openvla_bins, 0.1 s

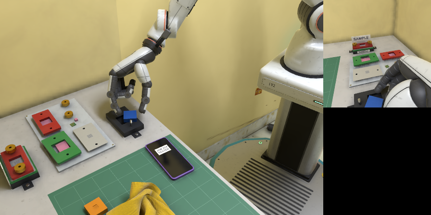R -97 2 987, 7 100 2, -100 7 -7, 31, tips 22 30 176, 22 103 178, 9 62 105, -14 57 94, -30 55 85. Camera 1449, 0 -80 -60

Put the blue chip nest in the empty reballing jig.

128 132 130 128 128 128 47 128 128 128 128 128 128 128 128 128 128 128 128 128 128 128
